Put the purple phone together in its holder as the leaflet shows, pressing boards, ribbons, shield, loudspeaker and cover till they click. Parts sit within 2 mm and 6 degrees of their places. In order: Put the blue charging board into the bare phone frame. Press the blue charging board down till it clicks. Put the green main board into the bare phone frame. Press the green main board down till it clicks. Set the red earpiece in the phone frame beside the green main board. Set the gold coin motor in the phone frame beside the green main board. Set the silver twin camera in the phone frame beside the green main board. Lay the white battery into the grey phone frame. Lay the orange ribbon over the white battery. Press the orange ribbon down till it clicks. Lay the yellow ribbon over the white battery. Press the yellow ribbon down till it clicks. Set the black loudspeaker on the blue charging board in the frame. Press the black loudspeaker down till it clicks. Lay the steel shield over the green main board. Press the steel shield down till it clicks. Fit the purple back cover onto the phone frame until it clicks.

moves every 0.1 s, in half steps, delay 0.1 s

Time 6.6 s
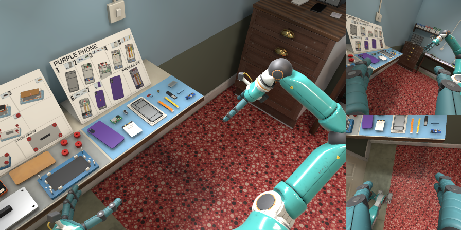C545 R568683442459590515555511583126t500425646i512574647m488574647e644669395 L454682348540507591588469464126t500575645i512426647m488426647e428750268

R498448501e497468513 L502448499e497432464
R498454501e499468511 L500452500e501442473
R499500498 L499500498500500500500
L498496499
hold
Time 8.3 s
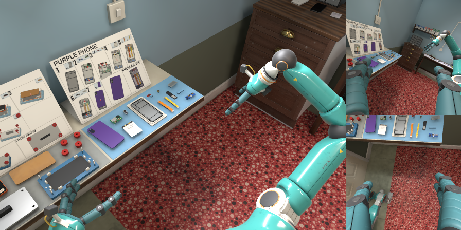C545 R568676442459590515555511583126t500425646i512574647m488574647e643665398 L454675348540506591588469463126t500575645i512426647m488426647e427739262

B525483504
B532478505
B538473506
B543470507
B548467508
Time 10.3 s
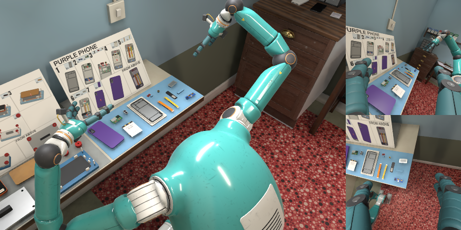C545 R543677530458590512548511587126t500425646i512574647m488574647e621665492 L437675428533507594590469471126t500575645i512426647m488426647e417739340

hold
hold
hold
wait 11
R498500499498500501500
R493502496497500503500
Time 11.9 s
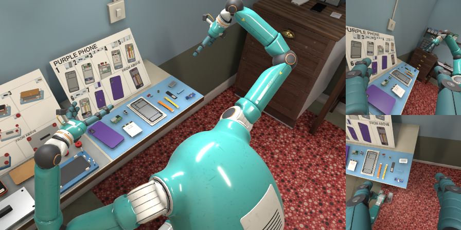C545 R543676530458590512548511587126t500425646i512574647m488574647e621665492 L437675428533507594590469471126t500575645i512426647m488426647e417739340

R485502490493500506500
R478502485490500511500
R470504479485500514500e499504504
R462504473479498516500e497504505
R456500468476500519500e494506510
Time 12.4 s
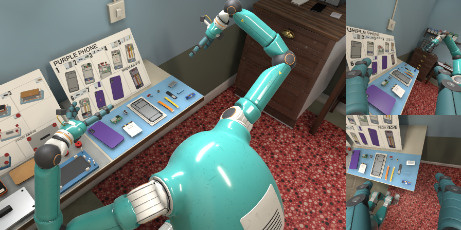C545 R537677526450587503546523586126t500425646i512574647m488574647e621666493 L437675428533507594590469471126t500575645i512426647m488426647e417739340

R451498463470500520500e495510512
R450494457464500522500e495510512
R446490452459502523500
R444482451453504525500
R443476449449506526500
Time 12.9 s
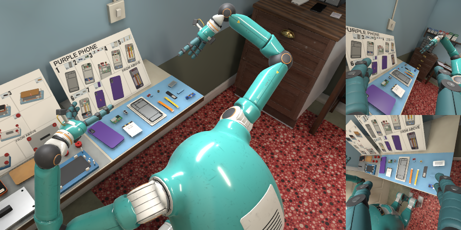C545 R525676516436575481540553575126t500425646i512574647m488574647e619668496 L437675428533507594590469471126t500575645i512426647m488426647e417739340

R443468447443506525500
R445460448434506524500
R447454454426508519500
R451446463422508516500
R454442473417508514500
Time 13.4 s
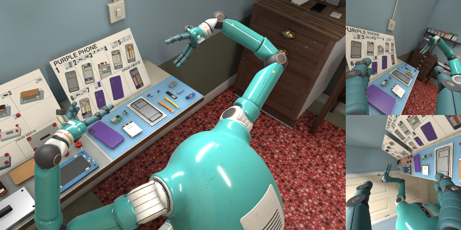C545 R508664501421535451527593523126t500425646i512574647m488574647e617673501 L437675428533507594590469471126t500575645i512426647m488426647e417739340

R457440485411508509500
R458444499403508503500
R458448513398508498500
R458456528395506494500
R457470540392504489500
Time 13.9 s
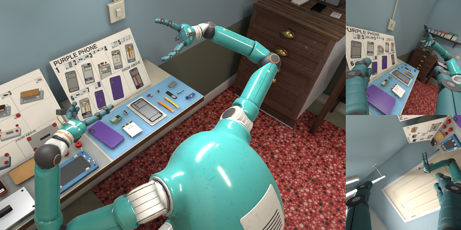C545 R497648500416485448523577441126t500425646i512574647m488574647e613678506 L437675428533507594590469471126t500575645i512426647m488426647e417739340

R454486551388502484500
R451506556387500478500e480520518
R447528559388498474500e482522517
R446550555387496470500e478524518
R444576548383494465500e475522517
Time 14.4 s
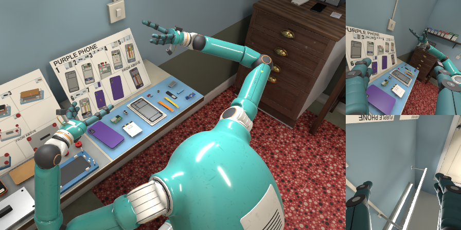C545 R483648516410463479529483406126t500425646i512574647m488574647e608685512 L437675428533507594590469471126t500575645i512426647m488426647e417739340

R445594533385492462500e479524516
R445610521386492458500e477526516
R451616511388494451500e474524513
R461612502393498447500e474516513
R473594499408500450500e474510511
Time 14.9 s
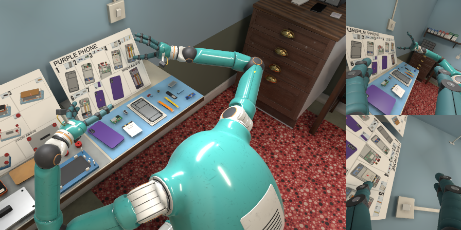C545 R469676523400491500509404475126t500425646i512574647m488574647e601692516 L437675428533507594590469471126t500575645i512426647m488426647e417739340

R484570500423504452500
R495550497436506455500
R504538493443506455500
R510530485448504458500
R515524479452504459500
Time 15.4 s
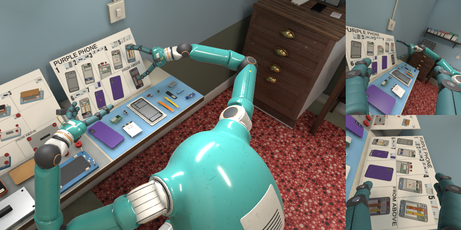C545 R466693522405532495469413539126t500425646i512574647m488574647e594693519 L437675428533507594590469471126t500575645i512426647m488426647e417739340

R520520474456502460500
R525514469461500461500
R528510466463500462500
R530506465468500465500
R532502465470498466500
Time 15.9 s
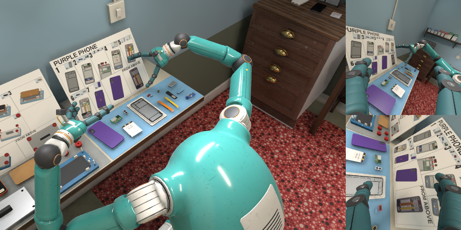C545 R473698513422558478444450567126t500425646i512574647m488574647e588691520 L437675428533507594590469471126t500575645i512426647m488426647e417739340

R533498467473496468500
R533496469478496471500
R532494471483496474500
R530492473483496475500
R527492478486496479500
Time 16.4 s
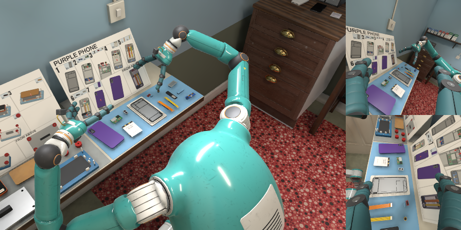C545 R482698503440570461433482572126t500425646i512574647m488574647e584689521 L437675428533507594590469471126t500575645i512426647m488426647e417739340

R524492481489496482500
R521494484492498486500
R516496490495498489500
R513496493496498491500
hold
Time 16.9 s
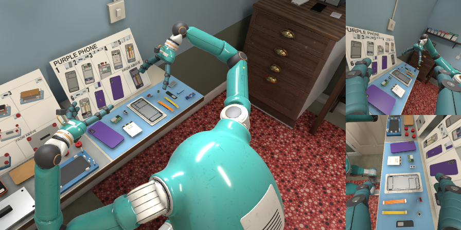C545 R488696499451574454429498571126t500425646i512574647m488574647e582688521 L437675428533507594590469471126t500575645i512426647m488426647e417739340

R501498498
R502500499
hold
hold
R505496503503500495500t500502500i500498500m500498500
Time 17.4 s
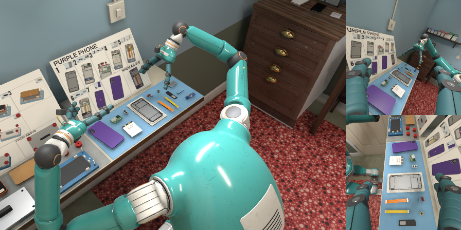C545 R489696499453574453429500571126t500425646i512574647m488574647e582687521 L437675428533507594590469471126t500575645i512426647m488426647e417739340

R514492507506500492500t500511500i500489500m500489500 L498500499
R524492512508500492500t500512500i500488500m500488500 L497498497
R531494517508502492500t500511500i500489500m500489500 L497498497
R536496518508502492500t500508499i500490499m500490499 L497498497
R539500517510500491500t500506500i500489500m500489500 L495498495
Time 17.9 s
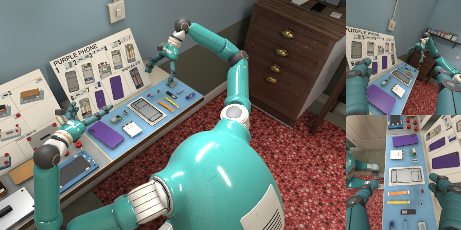C545 R494694501457580457430500571106t500438646i512561647m488561647e582685520 L436675427533506594590469471126t500575645i512426647m488426647e417739339

R540504518510500491500t500505500i500489500m500489500 L492498492
R540506518508500492500t500506500i500488500m500488500 L492498492
R540508518508500490500t500507500i500489496m500489496 L492496492
R540510518508502490500t500508500i500489492m500489492 L489496490
R538512517508502492500t500508500i500487485m500487485 L489496488
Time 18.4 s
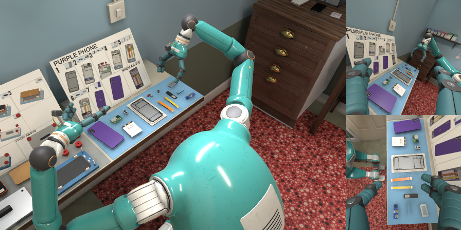C545 R505696506464586464430500571079t500447646i512543645m488543645e589684519 L434674425533507594590469471126t500575645i512426647m488426647e417739339

R538514517508500492500t500509497i500488487m500488487 L489496488
R536518518508500492500t500509493i500489491m500489491 L489496488
R535522516508500492500t500509490i500490497m500490497 L487494489
R533524516508500492500t500511487i500494499m500494499 L486494487
R533524514508502490500t500511490i500495500m500495500 L488494487
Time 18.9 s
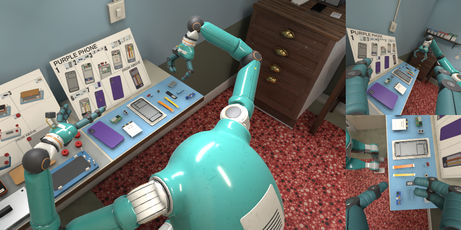C545 R515701511470591471430500572048t500461638i512526631m488526631e596683516 L431673422533506594590469471126t500575645i512426647m488426647e417738338

R530526513508502490500t500509493i500495500m500495500 L486496487
R530528513508500492500t500507497i500495500m500495500 L486496487
R528532513508500492500t500506499 L486496487
R526534512508500492500t500505500 L486494487
R523534510508500492500t500504499i500499499m500499499 L486494487
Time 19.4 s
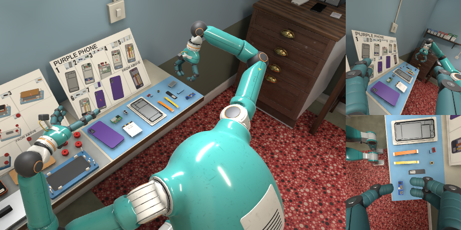C545 R523709515478595479431500572028t500474629i512520631m488520631e602682514 L427672418533507594590469471126t500575645i512426647m488426647e417738337

R523536510508502492500t500509497i500494497m500494497 L488494487
R521538509508502492500t500501500i500499500m500499500 L489496488
R519538508508500492500t500507498i500494498m500494498 L489496488
R514538507508500492500t500499502i500503502m500503502 L489496488
R514540507508500490500 L489496490
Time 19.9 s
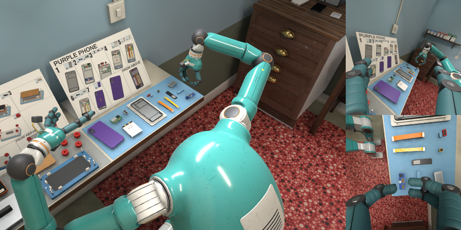C545 R529719517485598486431500573017t500481628i512515629m488515629e607682511 L424670415533506594590469471126t500575645i512426647m488426647e417737336

R514542505508500490500t500498502 L490496492
R511542503508500492500 L492496492
R509542504508502492500 L494496491
R507542502508502492500 L494498493
R504536501508500492500 L495498495
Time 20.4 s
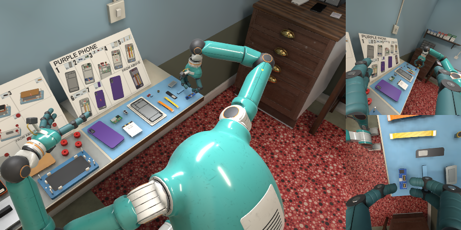C545 R532730519494600493432501574022t500480630i512519631m488519631e608682511 L422669412533506594590469471126t500575645i512426647m488426647e417736335

R502528501509500494500 L495498497
R502520501507500494500
R501512502505500495500 L498500499
R500506500
hold
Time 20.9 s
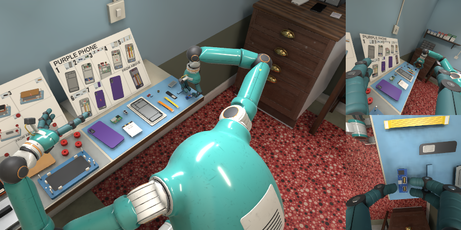C545 R533736519500600499432500574022t500480630i512519631m488519631e607684512 L421669412533507594590469471126t500575645i512426647m488426647e417735335

hold
hold
R500504500500502500500
R498510501
R498512501498502501500
R498510499
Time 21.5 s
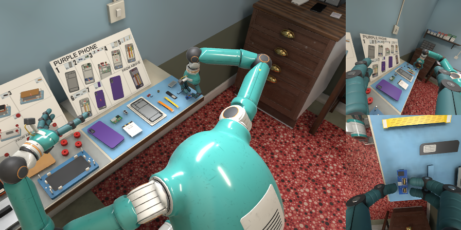C545 R533738519500600499433500574022t500480630i512519631m488519631e607684512 L421669412533506594590469471126t500575645i512426647m488426647e417736335

R500506500
R500506500
hold
hold
hold
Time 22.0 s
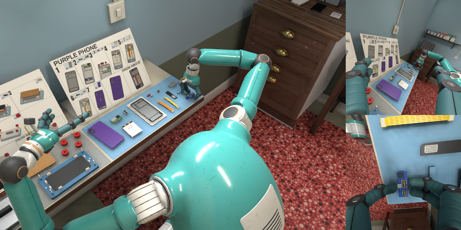C545 R532739519500600499433501575022t500480630i512519631m488519631e607685512 L421669412533506594590469471126t500575645i512426647m488426647e417736335

Rt500507500i500495500m500495500
hold
Ri500495500m500495500
Rt500503500i500495500m500495500
Rt500498500i500499500m500499500
Rt500500498i500498498m500498498
Rt500502497i500498498m500498498
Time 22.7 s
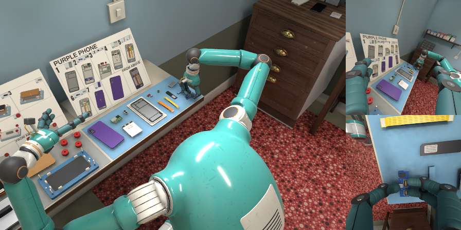C545 R532739519499600499433501575012t500485630i512514632m488514632e607685512 L421669412533506594590469471126t500575645i512426647m488426647e417736335

Rt500504498i500497498m500497498
Ri500497499m500497499
hold
hold
R500488500
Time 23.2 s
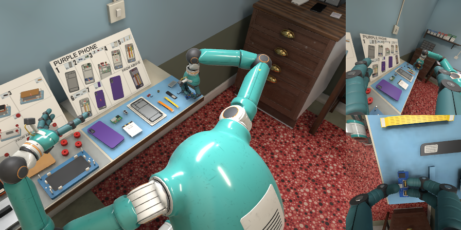C545 R532739519500600499433501574012t500485630i512514631m488514631e607685512 L421669412533506594590469471126t500575645i512426647m488426647e417736335

R498476499
R486476487e483498507
R470484473498498499500e467506517
R451488457497496497500e441514528 L500500500
R440490445e422522533
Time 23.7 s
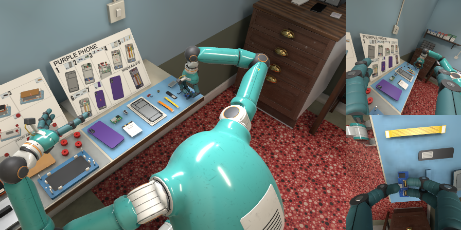C545 R529735516500600498433501574012t500485630i512514631m488514631e603685514 L421669412533507594590469471126t500575645i512426647m488426647e417736335

R429494436497498497500e410528534
R426498432497498497500e398526529
R423500429497496497500e396518521
R423500429
R426504431497498497500
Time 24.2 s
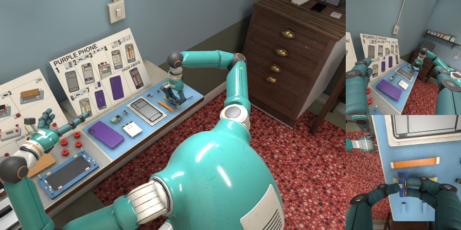C545 R511734499504600495431506572012t500485630i512514631m488514631e579691522 L421669412533507594590469471126t500575645i512426647m488426647e417736335

R426506432495498497500
R437510440495496497500
R450510451e433498489
R467510469498498499500e458490490
R481508482e478490493
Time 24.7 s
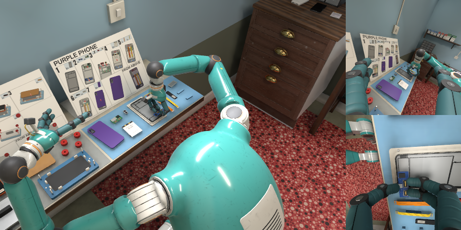C545 R494736482507599492429511570012t500485630i512514631m488514631e553694521 L421669412533507594590469471126t500575645i512426647m488426647e417735335

R492506492e493494498
hold
hold
hold
R500504500499500498500
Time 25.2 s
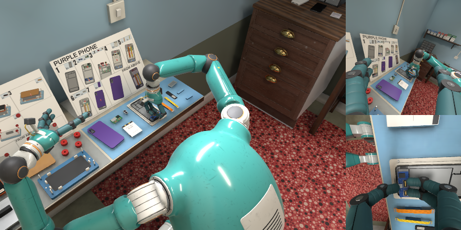C545 R491737480508599491429512570012t500485630i512514631m488514631e551692520 L421669412533506594590469471126t500575645i512426647m488426647e417736335

R500508500499498496500
R499508498
R499508498499500498500
R499506498
R500504500
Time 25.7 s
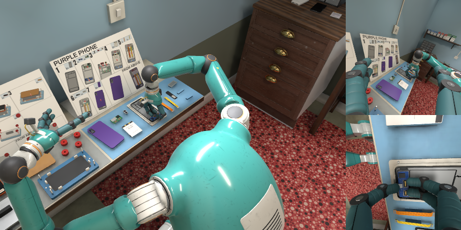C545 R491739480510599491429514569012t500485630i512514631m488514631e550693520 L421669412533506594590469471126t500575645i512426647m488426647e417736335

hold
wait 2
Rt500502499i500499500m500499500
Rt500500499i500499500m500499500
Rt500498500i500502500m500502500
Rt500497500i500503500m500503500
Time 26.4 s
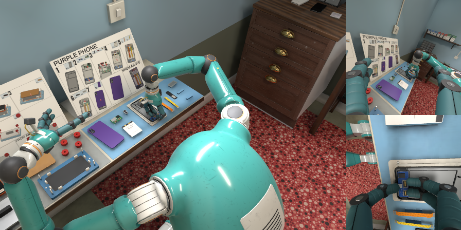C545 R491739480510599491429513569012t500484630i512514631m488514631e550693520 L421669412533506594590469471126t500575645i512426647m488426647e417736335

Rt500495500i500505500m500505500
Rt500497500
Rt500498500
hold
hold
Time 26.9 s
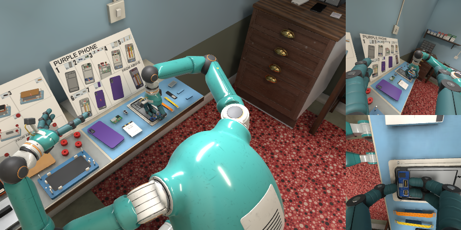C545 R491739480510599491429514569021t500480630i512518631m488518631e550693520 L421669412533506594590469471126t500575645i512426647m488426647e417736335

R500496500
R505492495
R513490488501500502500
R516494483501502502500
R515498486501502502500
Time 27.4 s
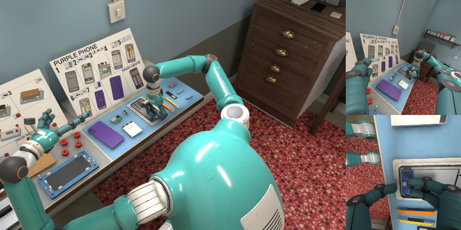C545 R493737478509599491429513569022t500480630i512518631m488518631e550692520 L421669412533506594590469471126t500575645i512426647m488426647e417736335

R510500491
hold
hold
hold
R500504500
R500506500
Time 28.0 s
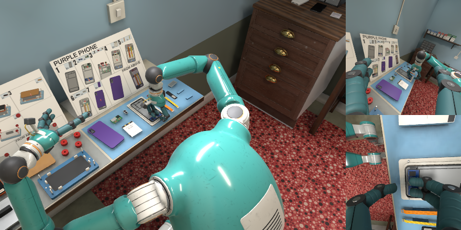C545 R494737476508599491430512570022t500480630i512518631m488518631e552692520 L421669412533506594590469471126t500575645i512426647m488426647e417736335

R500508500
R498508501
R500508500
R499510498
R499510498m500501501
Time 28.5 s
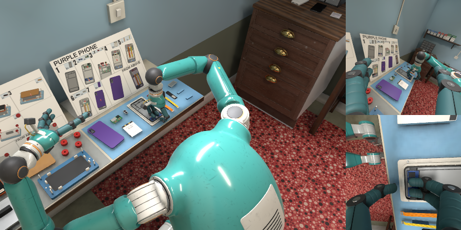C545 R494739476508599491430512570021t500480630i512517629m488518630e552693520 L421669412533506594590469471126t500575645i512426647m488426647e417736335

R500512500i500502502m500502502
R502514499
R502516499i500503503
Ri500504504m500504503
hold
Ri500505505m500505504
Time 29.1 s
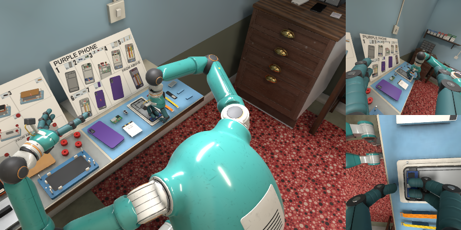C545 R494739477507599492430511570020t500480630i512517628m488517628e552693520 L421669412533506594590469471126t500575645i512426647m488426647e417736335

hold
R501514498t500496500i500510506m500510505
R501506498t500495500i500513506m500513505
R502498499i500515506m500514505
R499492502i500514505m500513504
R496488501i500511503m500510502
R479486499500498500500m500505500
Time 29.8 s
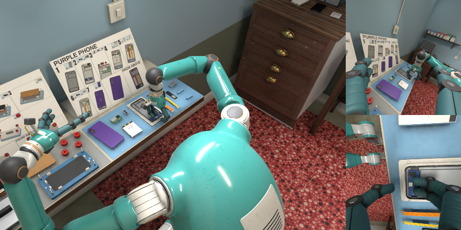C545 R494738476508599491429512570035t500475630i512526633m488528633e552693520 L421669412533506594590469471126t500575645i512426647m488426647e417736335

R458484499503498503500i500499499m500496498
R433486497503498503500i500494497m500493498
R412488496503496503500i500492497m500493498
R398494498505496503500
R394498497505496505500i500497499e419490459
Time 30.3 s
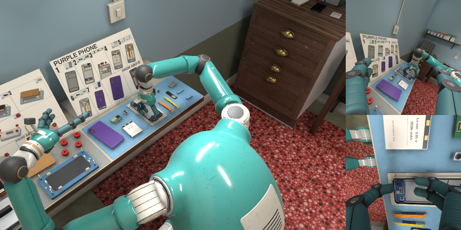C545 R481734476506600493428509569036t500474630i512527632m488527631e540692516 L421669412533507594590469471126t500575645i512426647m488426647e417735335

R391502495503496505500
R394506497503496505500
R406510498503498505500
R425512497505498505500
R452510498503496505500
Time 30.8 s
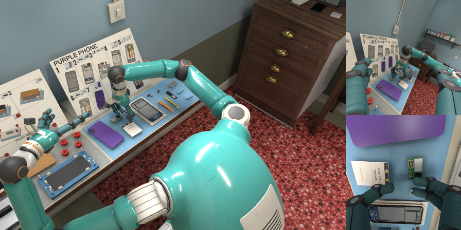C545 R453735475503600496426505567033t500475630i512525631m488525631e519691504 L421669412533507594590469471126t500575645i512426647m488426647e417735335

R473510499
R488508501
hold
hold
hold
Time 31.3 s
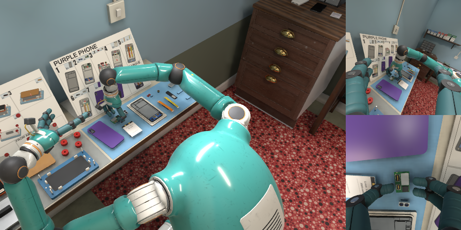C545 R446738475501600498424503565033t500475630i512525631m488525631e514692499 L421669412533506594590469471126t500575645i512426647m488426647e417736335

R500504500
R502510499
R502512499
R500510500
R500506500
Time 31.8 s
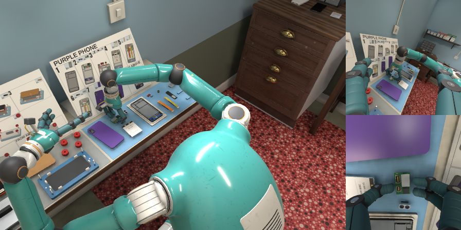C545 R446739475501600498424502565033t500475630i512525631m488525631e514692500 L421669412533506594590469471126t500575645i512426647m488426647e417736335

R500504500
R500502500
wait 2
Rt500504500i500495500m500495500
hold
Ri500495500m500495500
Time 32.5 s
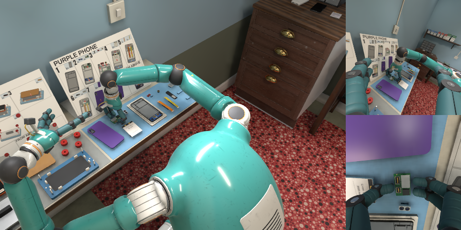C545 R446740475501600498424502565032t500475630i512524631m488524631e515693500 L421669412533506594590469471126t500575645i512426647m488426647e417736335

Rt500503500i500495500m500495500
Ri500495500m500495500
Rt500498499i500499499m500499499
Rt500501497i500498498m500499498
Rt500502498i500497498m500499499
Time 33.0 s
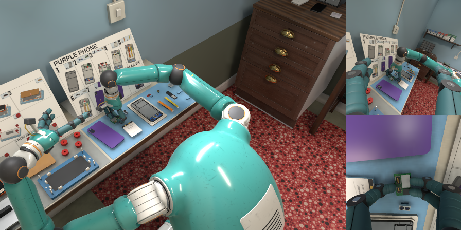C545 R446740475501600498424502565024t500478631i512519632m488518631e514693500 L421669412533506594590469471126t500575645i512426647m488426647e417736335

Rt500503498i500498499
Rt500504499i500496499m500498500
Rm500498500
hold
hold
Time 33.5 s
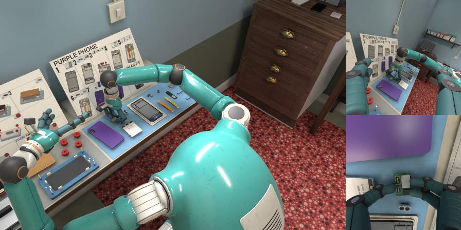C545 R446740475501600498424502565024t500478629i512519631m488517630e514693500 L421669412533506594590469471126t500575645i512426647m488426647e417736335

R500488500
R502478501
R511476510502502501500
R522482521
R536486536500504500500e539490531
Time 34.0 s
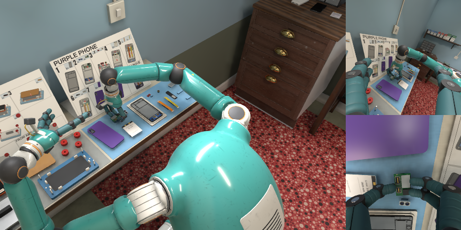C545 R447737476501600498425502566023t500478630i512519631m488517630e515691501 L421669412533506594590469471126t500575645i512426647m488426647e417736335

R550490547500504500500e549490539
R557494553500504500500
R560498557500504500500
R561502558
R560506557502502499500m500497498
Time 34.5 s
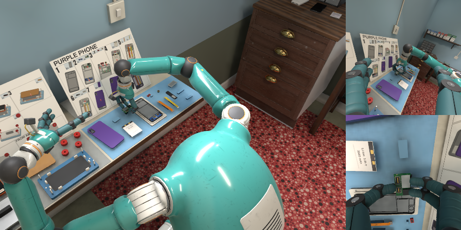C545 R460734488500600499427501568023t500478630i512519631m488517630e529690511 L421669412533506594590469471126t500575645i512426647m488426647e417736335

R552512548502504499500
R541514537
R525512524500502500500
R514510515500502500500
R506506507
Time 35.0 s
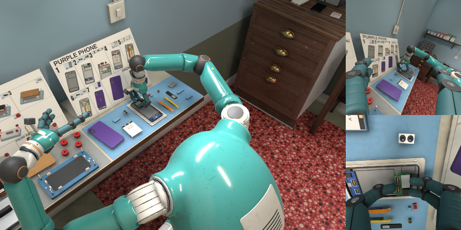C545 R472737500499600500429500570023t500478630i512519631m488517630e543692518 L421669412533506594590469471126t500575645i512426647m488426647e417736335

hold
hold
hold
R500504500
R500506500499500498500
R500508500
